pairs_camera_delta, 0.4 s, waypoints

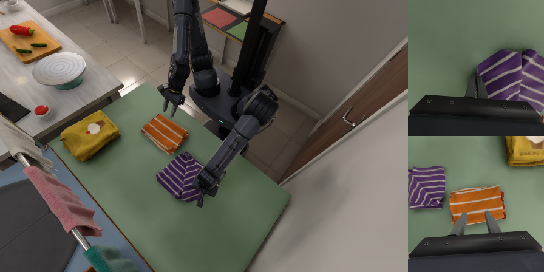R -178 -120 972, -34 73 59, -75 -59 29, 41. L -7 267 931, -11 50 86, -92 -38 10, 2. Base. Camera 1747, 7 -51 -86

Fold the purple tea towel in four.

R: position x=+0 y=+0 z=+0 | L: position x=-2 y=-1 z=+1 rotation rx=+0.1 ry=+0.1 rz=-0.1 grip=-2 | base forward=+0 left=+0 turn_left=+0.0
